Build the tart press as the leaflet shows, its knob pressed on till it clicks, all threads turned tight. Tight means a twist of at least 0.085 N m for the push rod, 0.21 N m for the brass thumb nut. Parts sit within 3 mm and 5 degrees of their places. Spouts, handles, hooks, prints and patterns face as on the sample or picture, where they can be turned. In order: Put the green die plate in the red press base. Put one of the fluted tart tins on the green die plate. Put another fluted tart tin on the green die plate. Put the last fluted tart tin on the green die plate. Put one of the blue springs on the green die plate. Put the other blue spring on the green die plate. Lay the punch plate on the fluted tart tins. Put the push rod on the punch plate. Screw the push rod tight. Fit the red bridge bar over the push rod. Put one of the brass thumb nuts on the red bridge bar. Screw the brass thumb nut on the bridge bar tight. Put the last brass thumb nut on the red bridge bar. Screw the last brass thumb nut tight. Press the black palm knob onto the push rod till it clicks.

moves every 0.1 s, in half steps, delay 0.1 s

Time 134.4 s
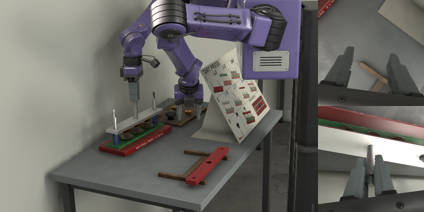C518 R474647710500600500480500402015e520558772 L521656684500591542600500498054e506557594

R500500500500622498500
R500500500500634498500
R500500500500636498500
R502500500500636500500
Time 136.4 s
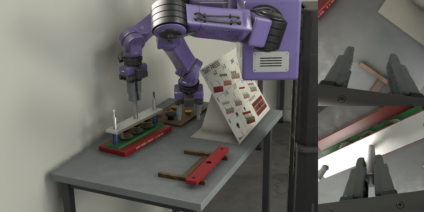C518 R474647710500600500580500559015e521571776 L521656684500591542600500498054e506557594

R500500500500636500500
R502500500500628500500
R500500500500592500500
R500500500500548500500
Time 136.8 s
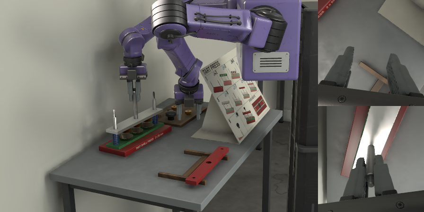C518 R474647710500600500598500483015e521575777 L521656684500591542600500498054e506557594

hold
hold
R500500500500502500500
hold
Le500522486
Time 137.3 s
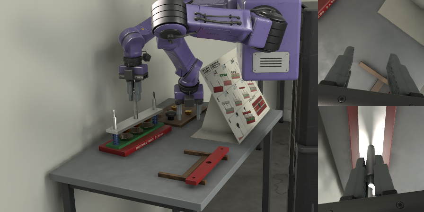C518 R474647710500600500593500463015e522576777 L521656684500591542600500498054e506557594

Le503550465
L500500500e509578448
Le513584450
Le520586451
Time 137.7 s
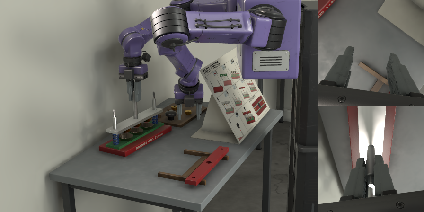C518 R474647710500600500593500463015e522576777 L521656684500591542600500498054e506564589

Le523582459
Le524576467
hold
hold
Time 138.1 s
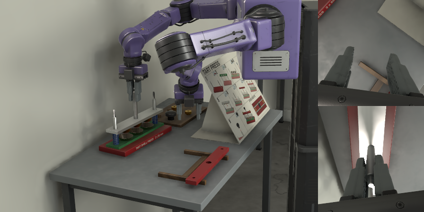C518 R474647710500600500593500463015e522576777 L521656684500591542600500498054e510578582

hold
L500500500
hold
hold
R502500500500502500515
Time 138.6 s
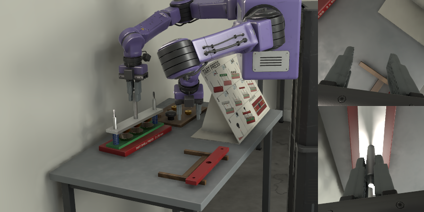C518 R474647710500600500593500463015e522576777 L521656684500591542600500498054e511580581

hold
hold
R500500500500500500500
R500490500 L503502494500502500500
R500474500 L509506479500506500500
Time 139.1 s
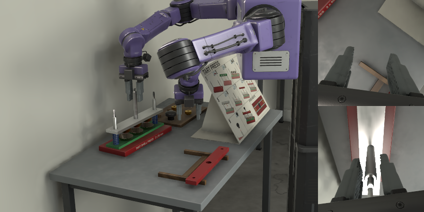C518 R474647710500600500592500462030e522576777 L521656684500591542600500498054e511580581

R500452500 L516512455500512500500
R500430500500498500500 L523518428500520500500e546496433
R503426506500492500500 L530524409502526500500e561490417
R511444519500478500500 L536528394502530498500e577486409
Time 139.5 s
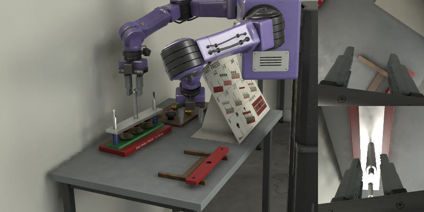C518 R474641710500600500593500462030e522572778 L523658677503591542600501492054e515580575

R519472538500462500500 L538532390502532498500
R528494559500446500500 L537532388502532498500
R534508576500434500500 L538536392502532500500
R540516585500426500500 L535540400502530500500
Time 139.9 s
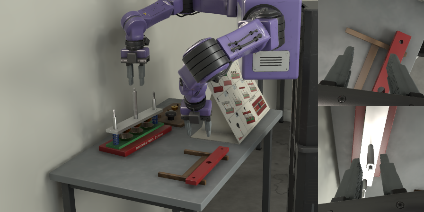C518 R476633714500600500597500476030e526568783 L529662661510590543597500476054e529577560

R542522587502422500500 L529542415502528500500
R542526587502420500500e565506560 L520542439500522498500
R542528587502420500500e568504555 L511534464500514498500
R542530587500420498500e572506553 L506520483
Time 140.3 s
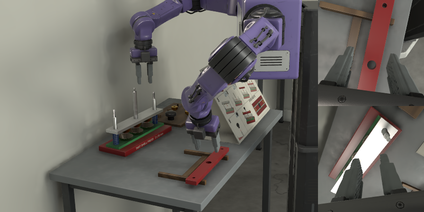C518 R484637731499600500596501526030e536567795 L535670643518589542591501458054e542576551

R540530589500420498516 L501508496
R542528587500420500500
R542528587502418500500 L500500500
R542530585502418500500
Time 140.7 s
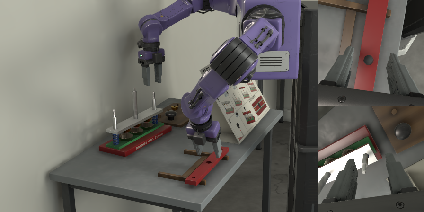C518 R491642746500600500573500568046e549568804 L535672641520589541590500456054e542576551

R540530587500420500500
R542530587500420500500
R542530587500420500500 L500500500
R542534585502420500500
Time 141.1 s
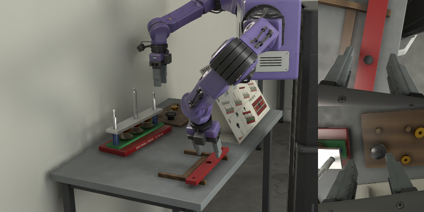C518 R498647761500600500533501595046e563569809 L535672641520589541590500456054e542576551

R541540583502420500500
R539546580502420500500
R536552576500418500500
R534560570500418500500
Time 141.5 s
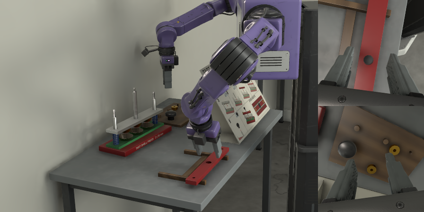C518 R505654776500600500485500599046e576572812 L535672641520589541590500456054e542576551

R529568563500422500500
R523572547502428500500
R514566530502438500500
R508554515500452500500
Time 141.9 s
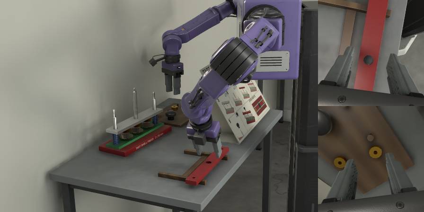C518 R510665787500600500441500581046e582574812 L535672641520589541590500456054e542577551

R503536508500468500500
R500518502
hold
hold
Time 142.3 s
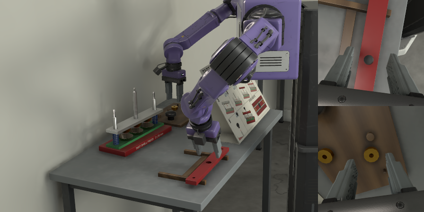C518 R511672789500600500425500566046e580574812 L535672641520589541590500456054e542576551

hold
R500500500 L498516500500502502500
L496530501
L498544500
L500548498500500498500
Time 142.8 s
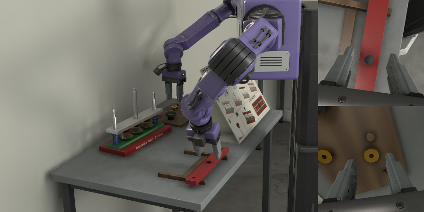C518 R511673789500600500424500565046e579574812 L535674641520589541589501455054e541577552

L500544498500500498500
L500536498
L500522500
hold
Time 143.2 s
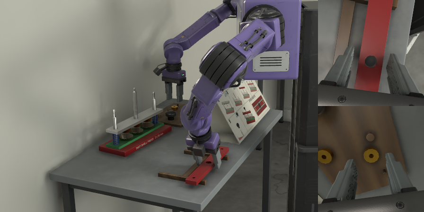C518 R511673789500600500424500565046e579574812 L535682641521589541589500455054e536580555

hold
L500500500500500500460
L500500500500500500460
L500500500500500500465
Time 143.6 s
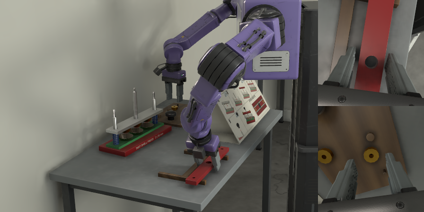C518 R511673789500600500424500565046e579574812 L535684641521589541589500455049e535580556

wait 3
L500484500
L497468504
L484450518500502500500
L471438536
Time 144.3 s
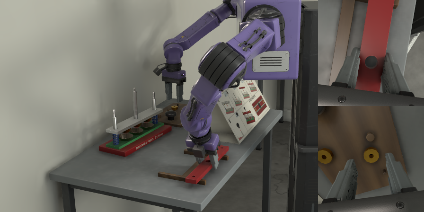C518 R511673789500600500424500565046e579574812 L535682641520589540589500455036e536580555

L453432555500504500500
L441428571500504500500e447484537
L430430580500504500500
L427430585502504500500
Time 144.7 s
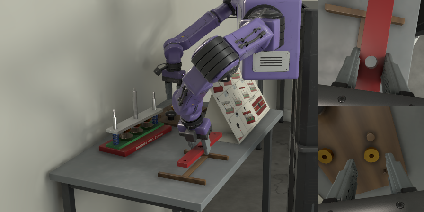C518 R511673789500600500424500565046e579574812 L528671649521589540588500453036e531576558

L427432585502504500500
R502500500 L427434587502504502500
L427434587500504502500
L427434587500504502500
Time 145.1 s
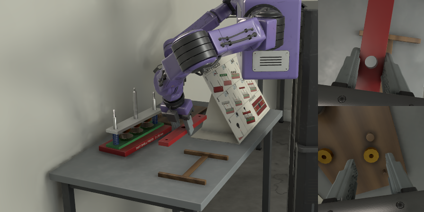C518 R511673789500600500424500565046e579574812 L515659664523589539587499451036e519573569

L427434585500504500500
L427434585502504500500
L427434585502504500500
L427434587
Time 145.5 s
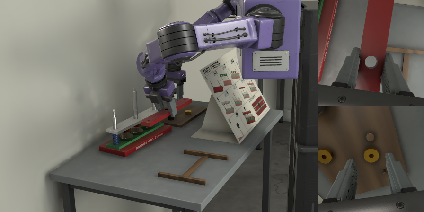C518 R511673789500600500424500565046e579574812 L502648679523589538586499449036e510569582

L427436587500504502500
L425438587500504502500
L425442587502506502500
L427448585502506500500
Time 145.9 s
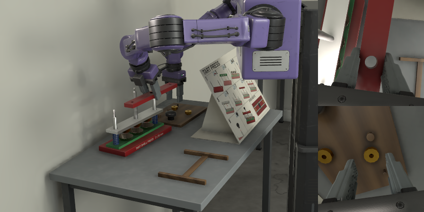C518 R511673789500600500424500565046e579574812 L489637694524589538585499447036e504566597

L434464578
L444482564
L461502544
L477516523
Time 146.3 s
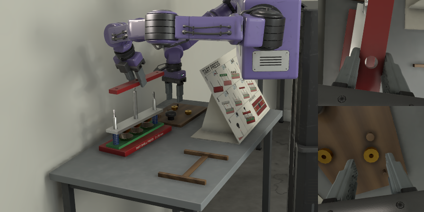C518 R511673789500600500424500565046e579574812 L477631708526589537583499444036e501566614

L489518510
hold
hold
hold
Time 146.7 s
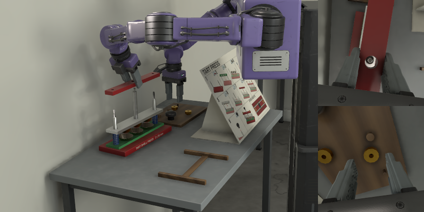C518 R511673789500600500424500565046e579574812 L474633711526589538583500444036e501568619

hold
hold
hold
L502498498
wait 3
L500510500502500502500
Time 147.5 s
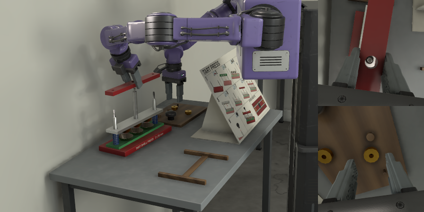C518 R511673789500600500424500565046e579574812 L474633711525589538583500444036e501568618

L500522500
L502526500
L502522498500498500500
L502520500
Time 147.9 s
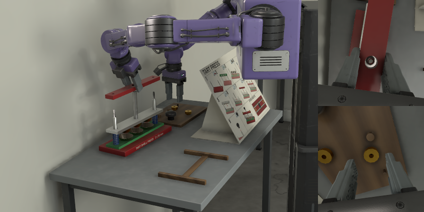C518 R511673789500600500424500565046e579574812 L474637711525589538583501444036e501570618

L502518500
L500510500
hold
hold
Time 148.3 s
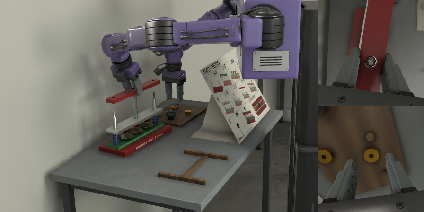C518 R511673789500600500424500565046e579574812 L474640711525589538584501445036e501571619

hold
L502514500
L502528500
L502536498
L500528498
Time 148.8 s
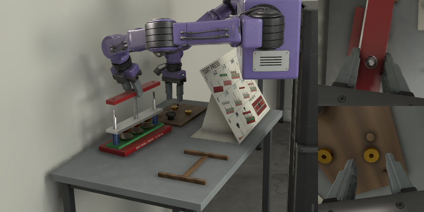C518 R511673789500600500424500565046e579574812 L474642711525589538584501445036e501573619

L500522498
L500520498
hold
hold
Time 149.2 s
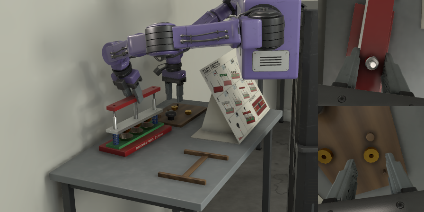C518 R511673789500600500424500565046e579574812 L474647711525589538584501445036e501575620

L500500500500500498500
hold
L502498500
L502500500
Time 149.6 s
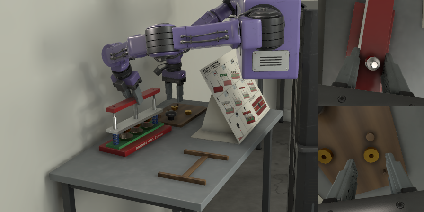C518 R511673789500600500424500565046e579574812 L474648711525589538583500445036e501576620

L502510500
L500522498
L500528498
L500528500500500500514
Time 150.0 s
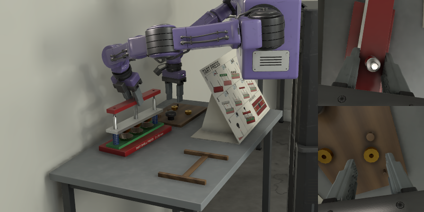C518 R511673789500600500424500565046e579574812 L474650711525589538583500445036e501577621

hold
L502508500
hold
hold
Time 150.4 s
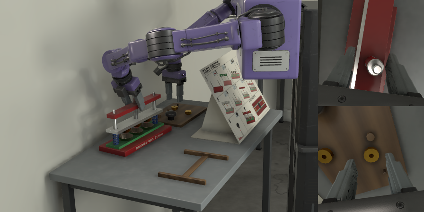C518 R511673789500600500424500565046e579574812 L474654711525589538583500445050e501579622

hold
R498512500 L500484498
R498526500 L500466498
R498540500 L497454494500498502500
